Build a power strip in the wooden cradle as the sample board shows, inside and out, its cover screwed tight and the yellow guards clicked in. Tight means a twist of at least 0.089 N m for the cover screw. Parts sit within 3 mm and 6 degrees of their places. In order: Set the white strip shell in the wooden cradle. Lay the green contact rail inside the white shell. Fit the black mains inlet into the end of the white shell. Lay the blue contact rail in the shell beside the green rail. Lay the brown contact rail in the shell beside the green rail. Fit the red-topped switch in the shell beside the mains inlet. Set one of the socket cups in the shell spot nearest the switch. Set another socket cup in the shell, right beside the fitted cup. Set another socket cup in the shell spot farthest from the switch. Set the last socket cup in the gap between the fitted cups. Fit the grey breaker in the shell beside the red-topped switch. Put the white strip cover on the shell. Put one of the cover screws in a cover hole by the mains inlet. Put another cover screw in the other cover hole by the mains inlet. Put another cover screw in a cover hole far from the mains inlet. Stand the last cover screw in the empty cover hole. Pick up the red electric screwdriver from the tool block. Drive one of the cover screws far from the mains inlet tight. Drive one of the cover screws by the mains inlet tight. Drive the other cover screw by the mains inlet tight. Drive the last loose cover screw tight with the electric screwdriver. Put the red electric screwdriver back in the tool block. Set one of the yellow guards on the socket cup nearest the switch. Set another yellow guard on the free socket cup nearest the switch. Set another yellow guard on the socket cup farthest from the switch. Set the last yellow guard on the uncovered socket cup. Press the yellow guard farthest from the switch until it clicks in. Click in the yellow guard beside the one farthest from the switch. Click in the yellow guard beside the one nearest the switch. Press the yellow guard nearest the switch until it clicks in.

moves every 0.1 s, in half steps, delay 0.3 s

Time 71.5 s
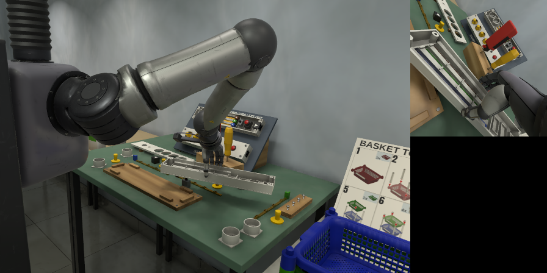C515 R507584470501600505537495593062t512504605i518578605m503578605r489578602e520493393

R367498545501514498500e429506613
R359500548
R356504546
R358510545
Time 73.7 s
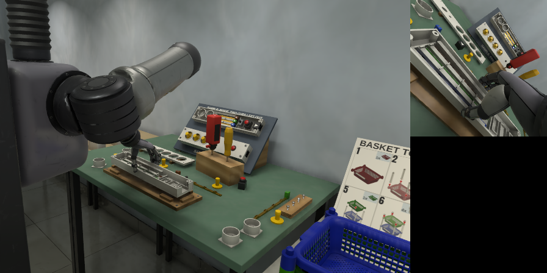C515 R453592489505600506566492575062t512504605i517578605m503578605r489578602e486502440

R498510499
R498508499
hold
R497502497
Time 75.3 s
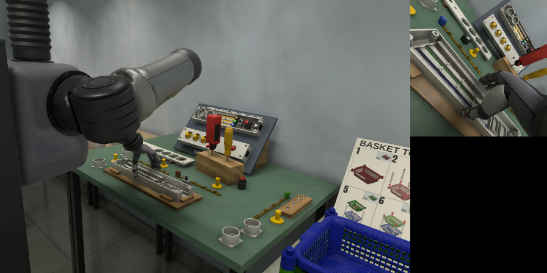C515 R453597490501600498566500575062t512504604i517578605m503578605r489578602e486506440

Rt500499500i500501500m500501500r500501500
Rt500498500i500502500m500502500r500502500
Rt500497500i500503500m500503500r500503500
Rt500497500i500504500m500504500r500504500
Rt500492500i500505500m500505500r500505500
Rt500494500i500502500m500502500r500502500
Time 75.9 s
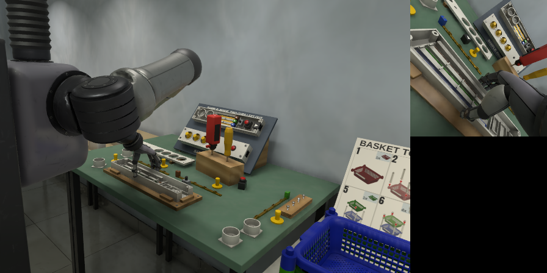C515 R453597490501600498566501575066t512501604i517580605m503580605r490580602e487506440

Rt500497500i500499500
hold
Rt500501500
R500486500
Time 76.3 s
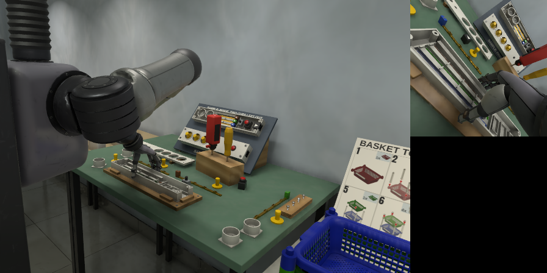C515 R453597490501600498566501575079t512494604i518585605m503585605r489584602e486506441

R500468500e511486490
R499444497
R499428497
R499428497
R498440499
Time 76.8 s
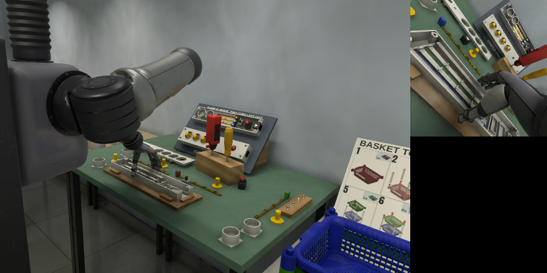C515 R453596490501600498566501575077t512495605i517583605m503584605r489584602e487505440

R498462499
hold
hold
hold
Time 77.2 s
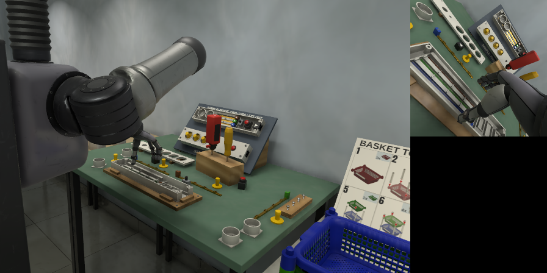C515 R453584490501600498566501575077t512495604i517583605m503584605r489584602e489499437

hold
Rm500499500
Rt500499500i499502500m500490500r500495500
Rt500497499i497504499m501466487r500474496
Rt501496499i496504499m501458471r501456478
Rt500496499i496503499m502466461r502457458
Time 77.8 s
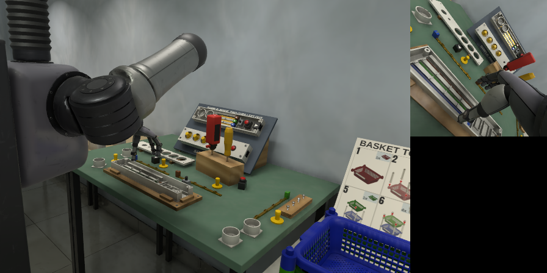C515 R453582490501600498566501575077t512495604i517583605m503584605r489584602e489497436

Ri498502499m501484470r502475462
Rt500499500r501493477
hold
Rm500500498r500500495
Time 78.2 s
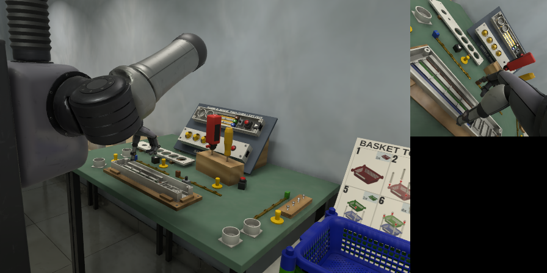C515 R453582490501600498566501575061t513491604i514588604m504541579r490540582e489497436

R510498498t500507501i499492500r500501496
R536498494t500512501i500488500
R569498489t500512501i500488500
R603498485t500512500i500489500
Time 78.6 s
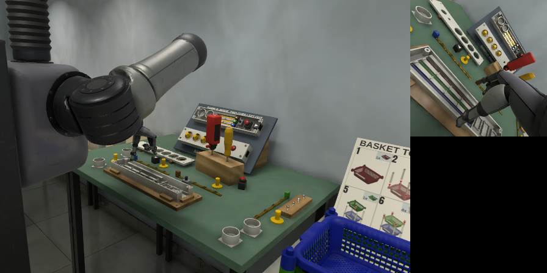C515 R453582490501600498566501575059t512490603i513586605m505536563r491533558e489497436

R627498481t500512500i500487500
R642498479502500501500t500512500i500487500
R646500479t500511500i500495500e585504415
R647500477t500501500
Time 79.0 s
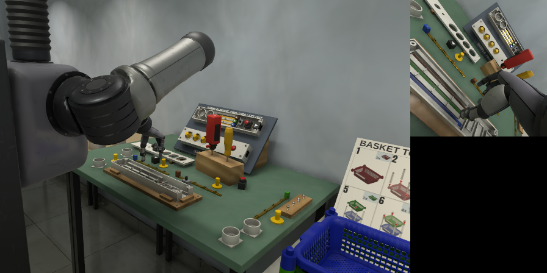C515 R462582489501600498566501575039t513503605i513573605m505537563r491534555e496496431

R647500477t501504499i501492499m500500499
R646498479t500500499i500498500m500500499
R646498479t500502500m501500500
R646498479t501512498i501490498m500500499r500500499e544518423
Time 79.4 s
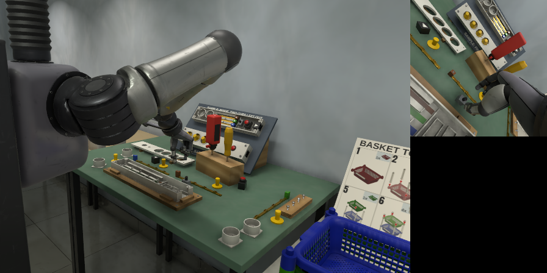C515 R487582485500600499566501575022t512515605i513563605m505537563r491534555e510496418

R647500477502502501500t500502500i500501500m500500501r500499500
R649500478t500506499i500495499m499500500
R649500478t499496501i499506501m500500501r500500501
R646498479
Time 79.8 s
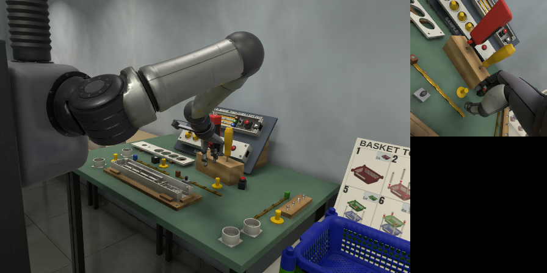C515 R512582482500600499566501576017t513518604i513558605m506537562r491534555e518498404

R646500479
R646502479e514530484
R643514480e513542495
R639530480
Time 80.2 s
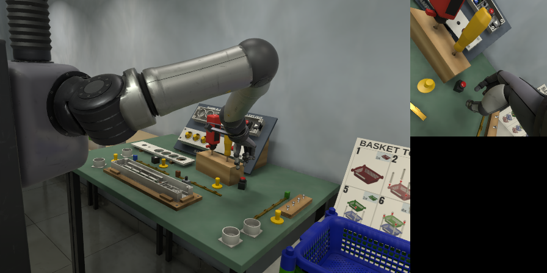C515 R537583478499600500566501575016t513519604i513559605m505537562r491534556e523501395

R618544483
R582554489
R545548492
R520530496
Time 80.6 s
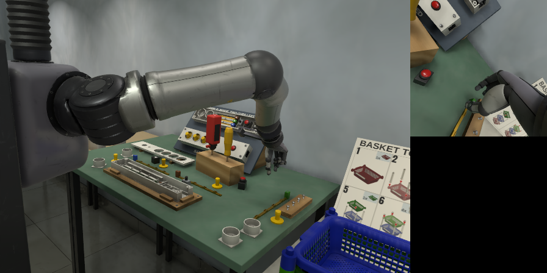C515 R561585475499600500566501575018t513518604i513560605m505537562r491534556e525507393

R505512498
hold
hold
hold
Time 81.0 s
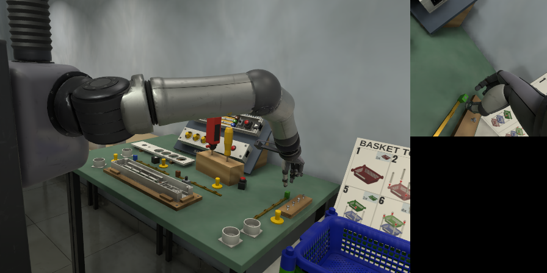C515 R572593473499600500566501575018t513518604i513560605m505537562r491534556e526515397

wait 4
R496516500
R494534499501502498500t500505500i500496500
R494542499i500495500
R495538498t500505500i500495500
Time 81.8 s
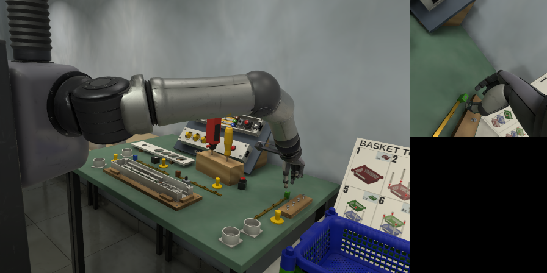C515 R573594473500600500566500575018t513518604i513560605m505537562r491534556e526515397

R496524500t500504500i500495500
Rt500504500i500495500
Rt500504500i500495500
Rt500504500i501495500
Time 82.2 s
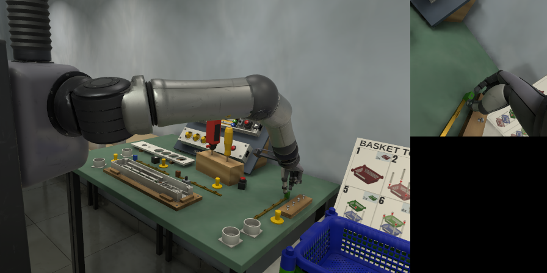C515 R572599473500600500567500574011t513522604i513556605m505537562r491534556e525518399

Rt500502499i500497499
Rt500507498i501493497m500500498r500500498
Rt501512496i502488495m500500497
Rt501513496i502488496r500500497
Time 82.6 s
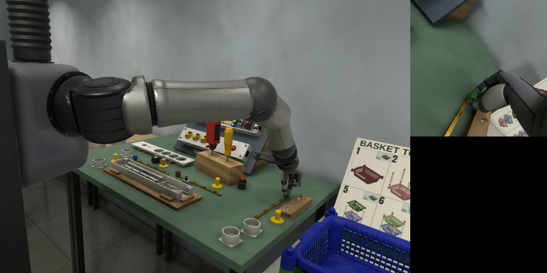C515 R572601473500600500567500574007t513525605i513552606m505537562r491534556e525518400

Rm500500497
R498498499m500500497r500500498
Rr500500498
Rm500500497r500500498
R498486499
R496464498m500500497r500500498
R494434495
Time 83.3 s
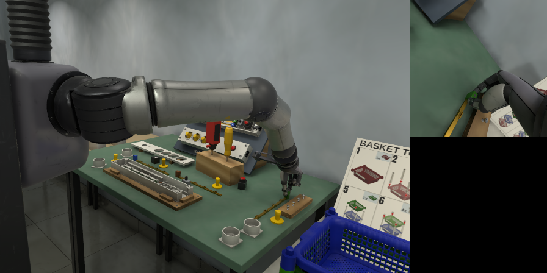C515 R572601473500600500567500574005t513526604i513551605m506537557r491534551e525518400

R489402491
R479384477m500501498r500501498
R465382462
R448402441
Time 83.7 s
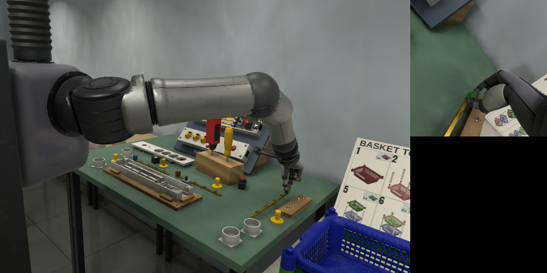C515 R572595473500600500567500574005t513526604i513551605m506537554r491534549e525516398

R430436422
R425468420r500501499
R431488429
R449498453
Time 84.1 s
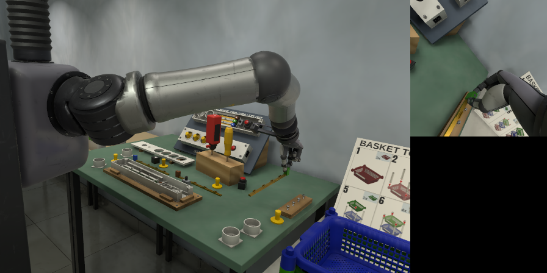C515 R566577466501600500567499574005t513526604i513551605m506538553r491535548e526506385

hold
R486500492
hold
hold
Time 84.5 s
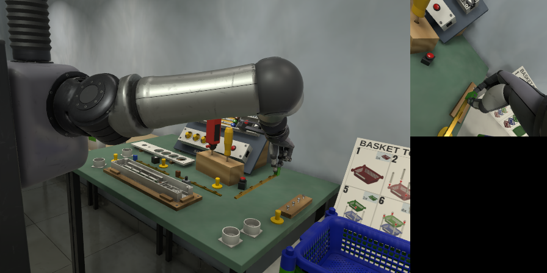C515 R556574455501600501567499574005t513526604i513551605m506538553r491536547e526509367

hold
B500503500
B501510500
B503521500
R494496504500500500500 B506533500
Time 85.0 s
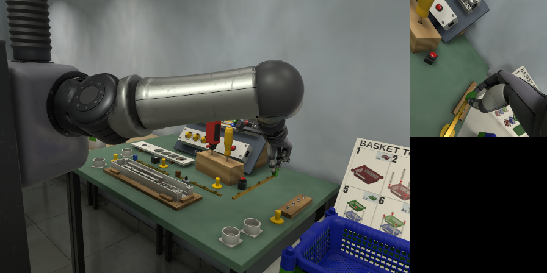C515 R555575454500600500567500574005t513526604i513551605m506538553r491536547e526510365

B507543500
B508551500
B509557499
B510561499
